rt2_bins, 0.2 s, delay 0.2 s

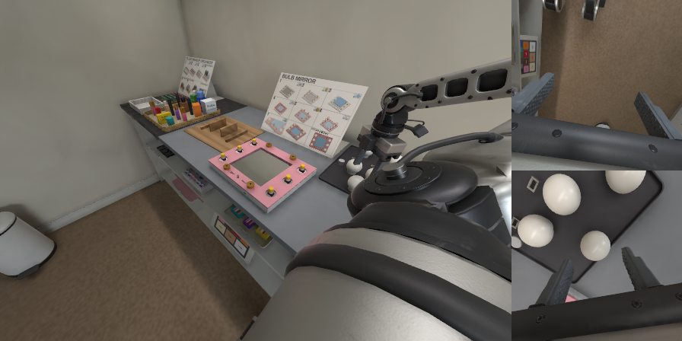R 126 -598 100, 0 0 -100, -77 64 0, 66. L 292 199 396, 0 0 -100, 0 100 0, 110. Base. Head -48 39. Camera 98 -63 432, 52 -57 -63, -74 -68 0

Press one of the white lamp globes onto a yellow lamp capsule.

0 129 128 123 128 128 128 101 128 128 128 128 128 128 0 128 128 128 128 128
